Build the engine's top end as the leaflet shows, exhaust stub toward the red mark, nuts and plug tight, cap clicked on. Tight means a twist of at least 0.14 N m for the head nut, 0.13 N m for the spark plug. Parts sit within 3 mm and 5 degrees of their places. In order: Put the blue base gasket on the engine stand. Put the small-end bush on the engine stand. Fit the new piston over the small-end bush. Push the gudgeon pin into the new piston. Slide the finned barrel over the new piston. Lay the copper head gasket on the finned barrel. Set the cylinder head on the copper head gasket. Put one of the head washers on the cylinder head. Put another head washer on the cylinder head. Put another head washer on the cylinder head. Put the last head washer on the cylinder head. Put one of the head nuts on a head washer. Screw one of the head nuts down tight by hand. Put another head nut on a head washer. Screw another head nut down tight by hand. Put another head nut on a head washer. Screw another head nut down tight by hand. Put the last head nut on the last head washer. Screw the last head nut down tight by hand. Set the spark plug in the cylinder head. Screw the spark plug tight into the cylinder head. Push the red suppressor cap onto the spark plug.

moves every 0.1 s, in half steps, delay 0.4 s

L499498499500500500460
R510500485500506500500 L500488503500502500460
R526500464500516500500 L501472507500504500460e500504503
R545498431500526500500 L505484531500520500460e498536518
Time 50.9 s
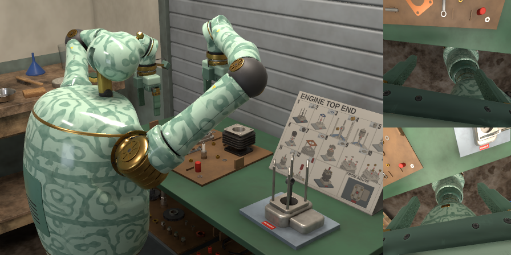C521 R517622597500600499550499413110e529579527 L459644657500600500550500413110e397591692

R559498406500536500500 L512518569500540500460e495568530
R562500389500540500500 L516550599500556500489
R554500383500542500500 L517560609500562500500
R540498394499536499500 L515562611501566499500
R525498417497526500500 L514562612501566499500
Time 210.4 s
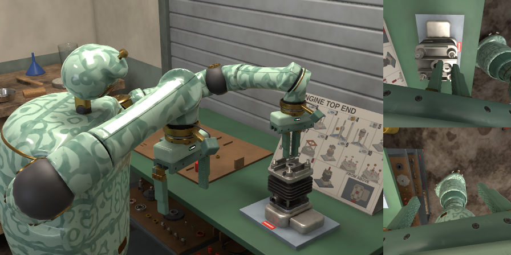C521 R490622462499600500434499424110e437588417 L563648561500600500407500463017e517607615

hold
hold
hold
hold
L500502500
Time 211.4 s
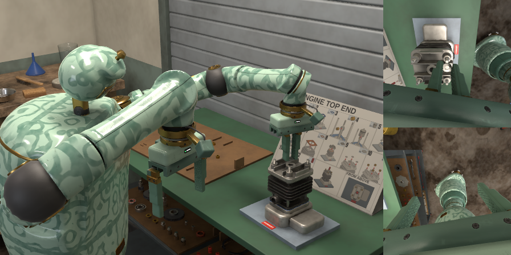C521 R490622462499600500434499425110e437588417 L563648561500600499407500463017e517607615

L499510501
L499510501
L499510501
L500510500
L500510500
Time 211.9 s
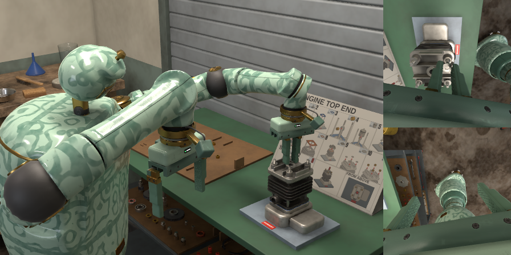C521 R490622462499600500434499425110e437588417 L563651561500600501407500463017e517609615

L500512500
L499498501
L497498500
L500496500
hold
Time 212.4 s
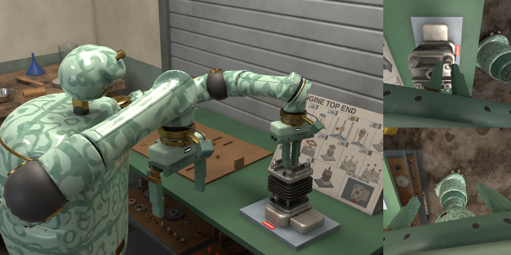C521 R490622462499600500434499425110e437588417 L563653561500600500407500463017e517610615

hold
hold
hold
L497502500
L497506500499500499500
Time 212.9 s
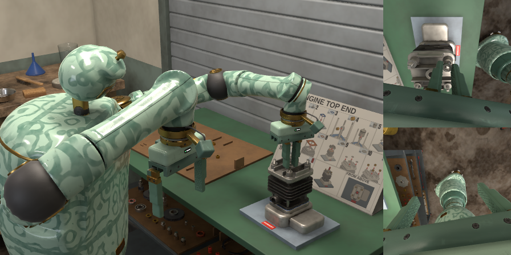C521 R490622462499600500434499425110e437588417 L563653561500600500407500463017e517610615

L500510500
L501512501
L500514503
L500512503
L500508503500500500500
hold
L500502503
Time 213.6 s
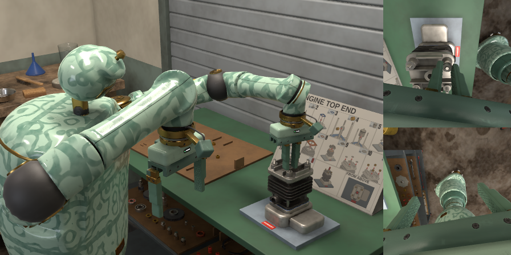C521 R490622462499600500434499425110e437588417 L563655561500600500407500464017e517611616

hold
hold
hold
hold
L500500503500500500510
L500500503500500500508
